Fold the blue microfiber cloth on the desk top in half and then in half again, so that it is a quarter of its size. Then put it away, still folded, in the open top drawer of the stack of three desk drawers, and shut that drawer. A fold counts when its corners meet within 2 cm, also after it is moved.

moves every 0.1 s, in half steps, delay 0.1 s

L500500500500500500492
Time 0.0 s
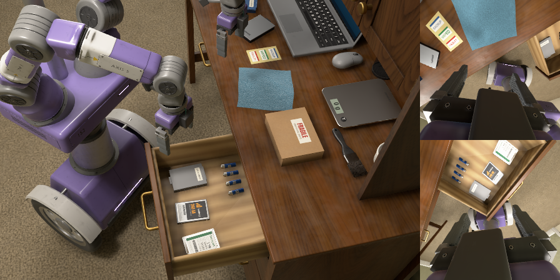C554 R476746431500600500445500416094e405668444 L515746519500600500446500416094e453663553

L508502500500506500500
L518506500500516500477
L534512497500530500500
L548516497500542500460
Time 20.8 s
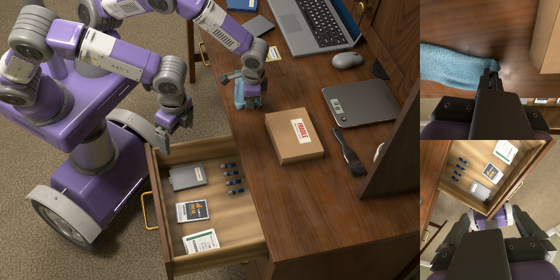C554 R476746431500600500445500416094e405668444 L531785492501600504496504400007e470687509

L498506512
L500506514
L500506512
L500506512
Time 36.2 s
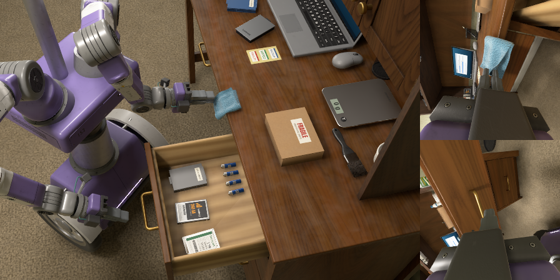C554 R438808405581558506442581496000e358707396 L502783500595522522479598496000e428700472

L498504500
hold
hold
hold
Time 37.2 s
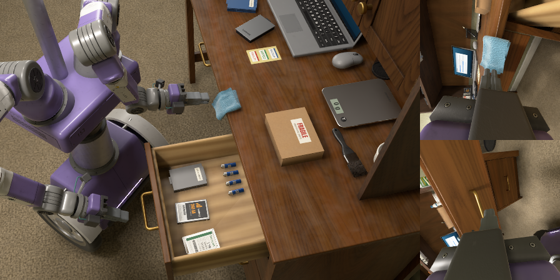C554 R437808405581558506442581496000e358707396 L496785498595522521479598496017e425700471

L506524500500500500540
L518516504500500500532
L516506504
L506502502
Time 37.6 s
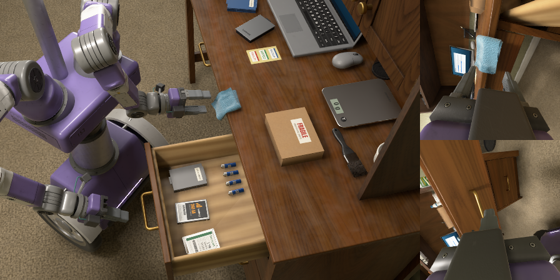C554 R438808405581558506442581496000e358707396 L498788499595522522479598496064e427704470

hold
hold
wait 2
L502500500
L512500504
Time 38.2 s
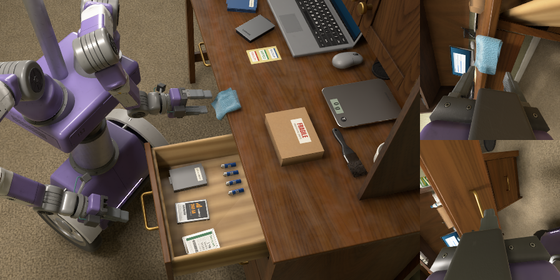C554 R438808405581558506442581496000e358707396 L498788499595522522479598495064e427704470

L524500507
L528498509
L526498507498498502488
L516494504
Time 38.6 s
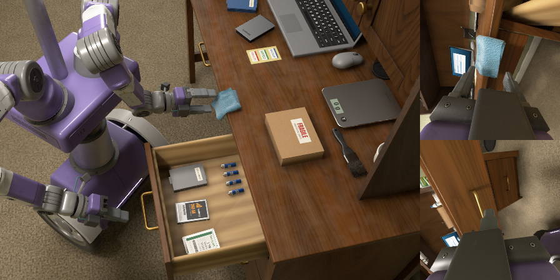C554 R438808405581558506442581496000e358707396 L502788500595522522479598496064e430705470

L506490502500500500478
L500488500
L500488500500500500467
L500490500500500500500
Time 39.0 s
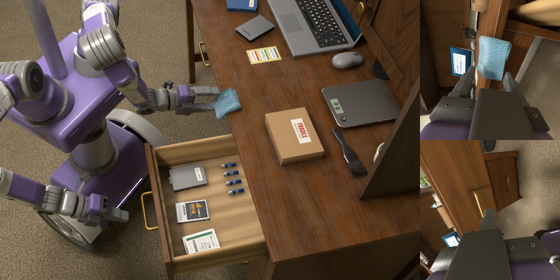C554 R438808405581558506442581496000e358707396 L504786500595522522478597495064e431702472

L498490500500500500460
L498490500500500500463
L500490500500500500467
L500492500
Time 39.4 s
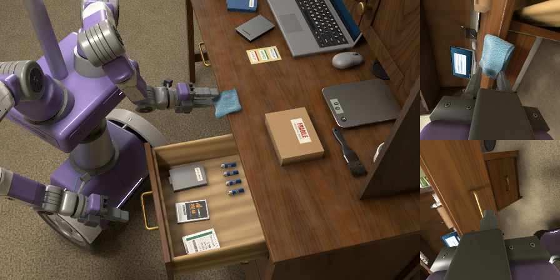C554 R438808405581558506442581496000e358707396 L504784500595523522478597495028e431700472

L500494500500500500486
hold
L498500500
L498502498
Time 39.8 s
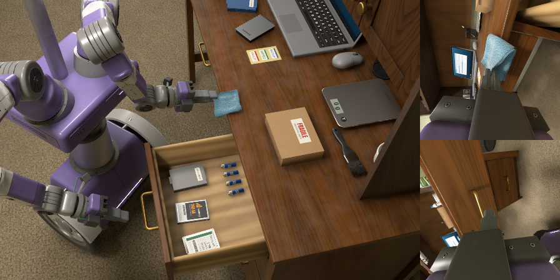C554 R438808405581558506442581496000e358707396 L504783500595523522478597495002e430699473

L498504498
L498504500
hold
hold
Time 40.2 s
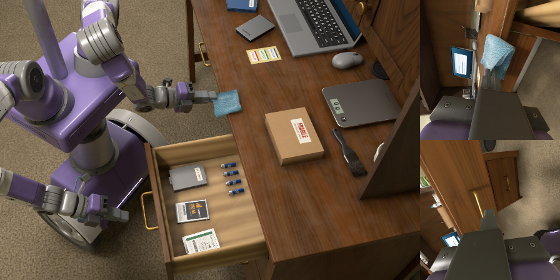C554 R438808405581558506442581496000e358707396 L504784500595523522478597495002e430699473

hold
L498500504
L496498510502502498500
L496498512
L496498512
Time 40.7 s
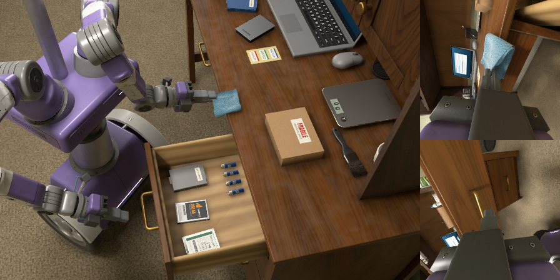C554 R438808405581558506442581496000e358707396 L503783502595522521479598496002e430700472

L498498508
hold
hold
hold
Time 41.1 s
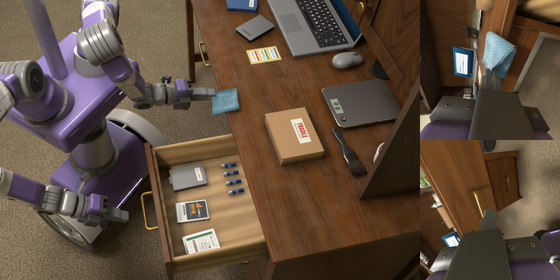C554 R438808405581558506442581496000e358707396 L503783503595522521479598496002e430700472

hold
L496500506e492502498
L492500510498498500523
L494500508
L498502502500500500500
hold
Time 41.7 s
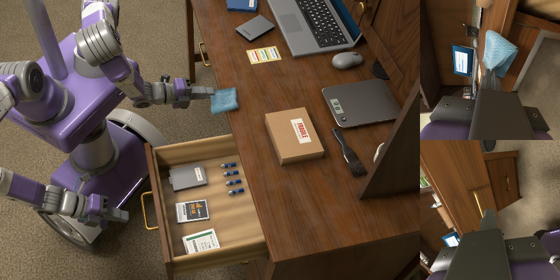C554 R438808405581558506442581496000e358707396 L502783504595522522479598495004e429700472

L500500500
hold
L500500500500500500525
L500502500
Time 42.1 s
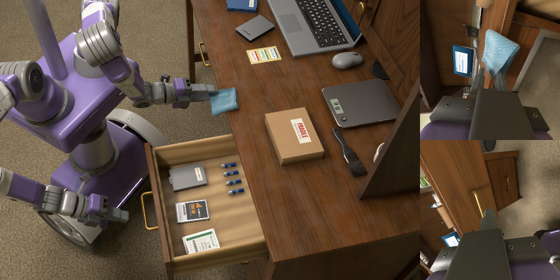C554 R438808405581558506442581496000e358707396 L502783504595522522479598495025e429700472

L500502500500500500536
L498504500
L498508498500500502523
L498518492496500512500
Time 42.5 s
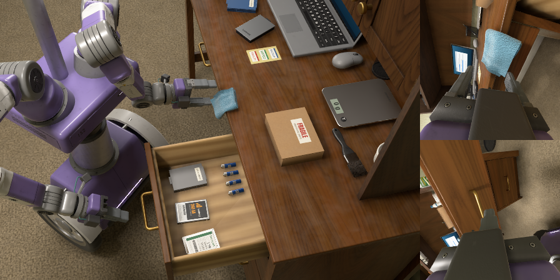C554 R438808405581558506442581496000e358707396 L501784504595522522479598495081e429701472

L502528486494500522503
L516528482494500520500
L528522479496500514500
L536518481
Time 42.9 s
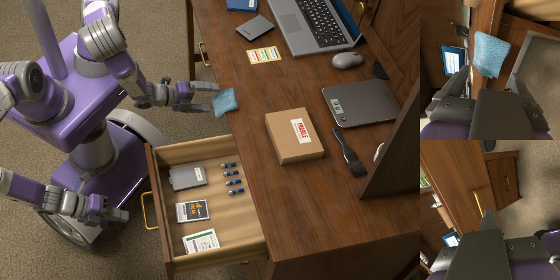C554 R438808405581558506442581496000e358707396 L503789502592533521468594492090e433698474

L536514481
L526516489
L512518494
L504520498
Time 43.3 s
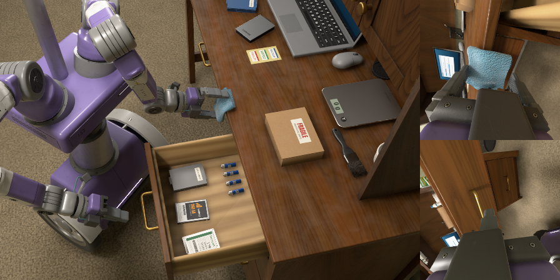C554 R438808405581558506442581496000e358707396 L510793498591536521465593492090e438700475

L502518500e500518490
L506510502
L510504502
L514502504
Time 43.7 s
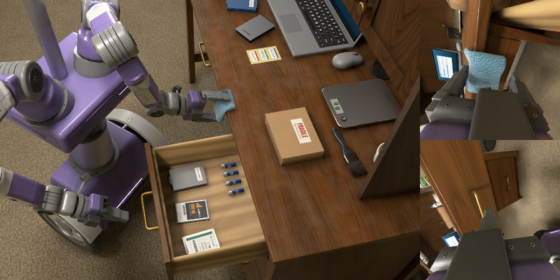C554 R438808405581558506442581496000e358707396 L511795498591536521465593492090e439703474

L514502504
L510502502500500502500
hold
hold
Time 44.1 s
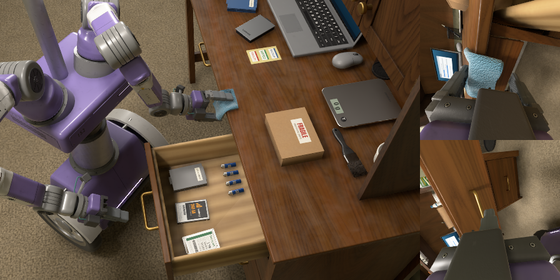C554 R438808405581558506442581496000e358707396 L513796499591536521465593492090e440703474

L500502500
hold
hold
hold
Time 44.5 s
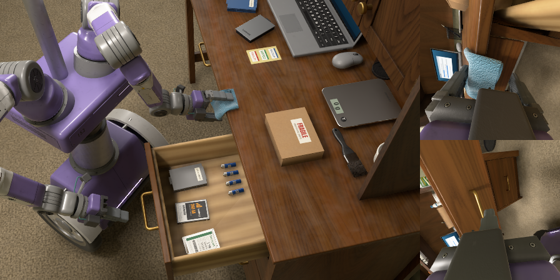C554 R438808405581558506442581496000e358707396 L513796499591536521465593492090e440703474

L502502502500500504500
L504502502498502508500
L506502502498502512500
L508502504496500514500
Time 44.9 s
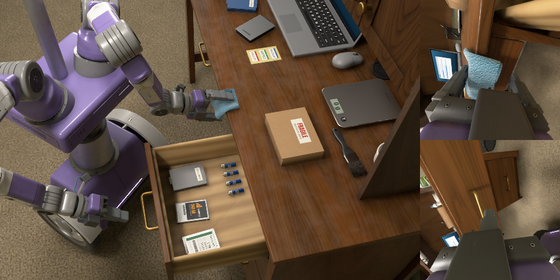C554 R438808405581558506442581496000e358707396 L514795499590538520463593492090e441702475

L508502504496500514500
L508502502498500514500
L506502502
hold
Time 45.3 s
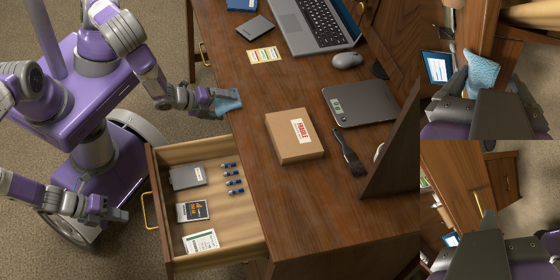C554 R437808405581558506442581496000e358707396 L515795499587546519455589490090e445696479

hold
hold
hold
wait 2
L498494500498498504500
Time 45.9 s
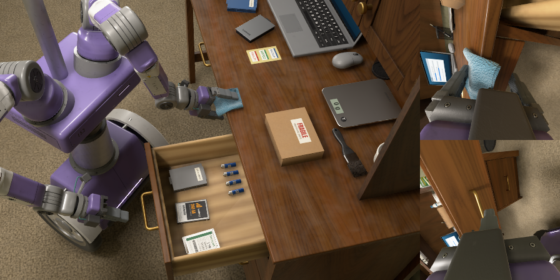C554 R438808405581558506442581496000e358707396 L515795499586546519455589490090e445696479

L494484500
L486478500
L476482499500500502500
L466492499
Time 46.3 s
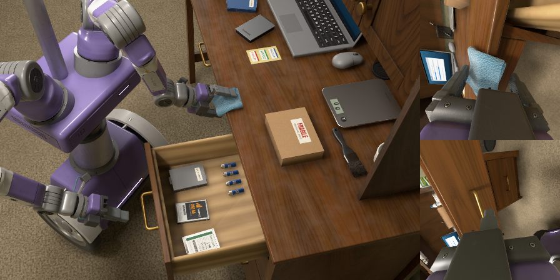C554 R438808405581558506442581496000e358707396 L513792499586548519453588489090e443693481

L462500499e472496491
L468506501
L480512498
L490518500
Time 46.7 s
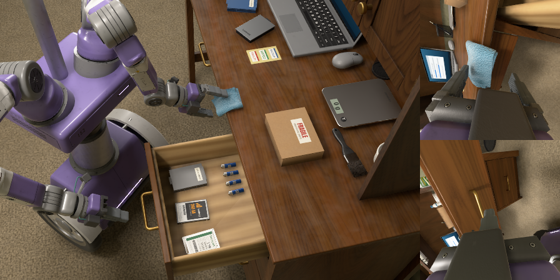C554 R438808405581558506442581496000e358707396 L506792499585549519453587489090e438691480

L498516500
L502510504
L506504508
L508502512
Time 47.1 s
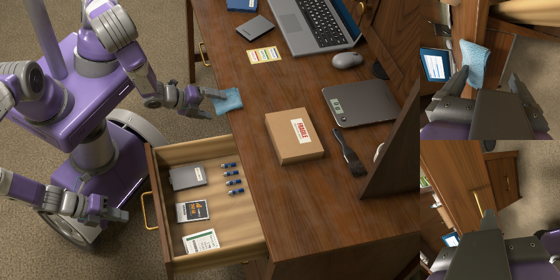C554 R438808405581558506442581496000e358707396 L506795500585548520453588489090e439694478

L508500512
L508500512
L508502512
hold
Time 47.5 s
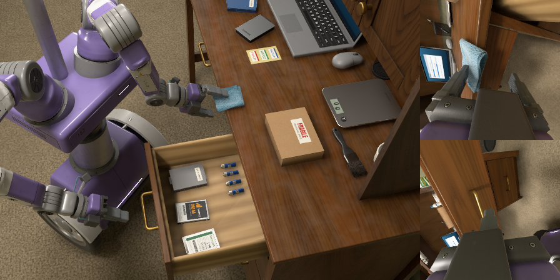C554 R438808405581558506442581496000e358707396 L508795502585548520453588489090e442694479

hold
L500500500
hold
L500498500500500500497
L500488500500500498500
L498476500500500496485
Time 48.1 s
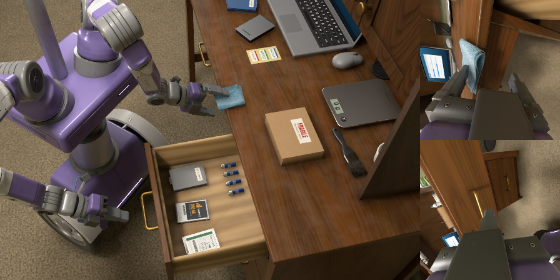C554 R438808405581558506442581496000e358707396 L508794503585548520453588489090e442694480

L490468500502500492500
L482468502504500486468e464498487
L472472501506500480500
L464476503506500478483
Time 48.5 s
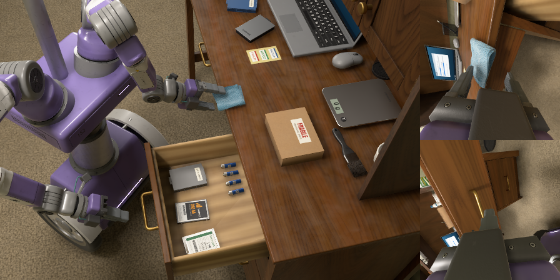C554 R438808405581558506442581496000e358707396 L506789503588543520458590491063e437692479

L466482503504500480500
L474486503504500484500
L486492502502500490500
hold
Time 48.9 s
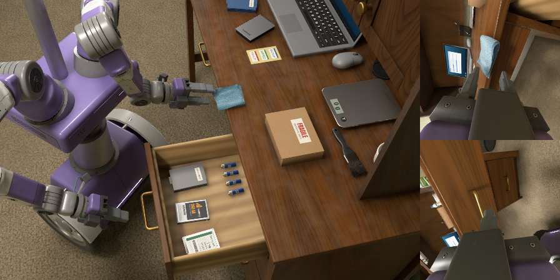C554 R438808405581558506442581496000e358707396 L499784503594528521473596494046e428697473

L500500500
hold
L502500500502500500497
L510502502
L520502504
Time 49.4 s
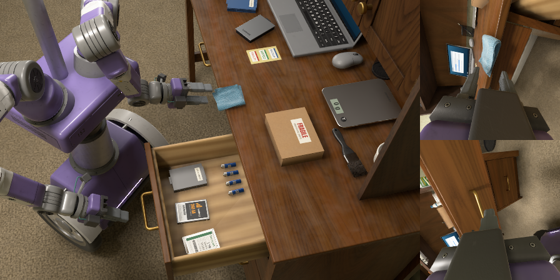C554 R438808405581558506442581496000e358707396 L499784503594527521474596494046e428697473

L526502503
L524500503500500500480
L514496502
L504494500500500500485
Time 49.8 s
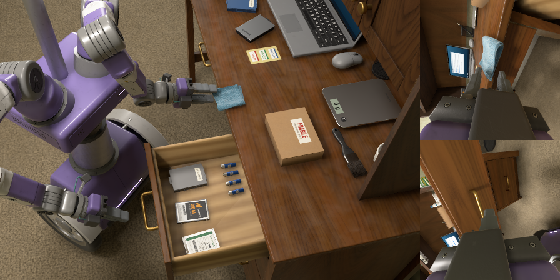C554 R438808405581558506442581496000e358707396 L504784504594527521474596494023e432698474

L500494500
L500496500500500500486
L498496500
hold
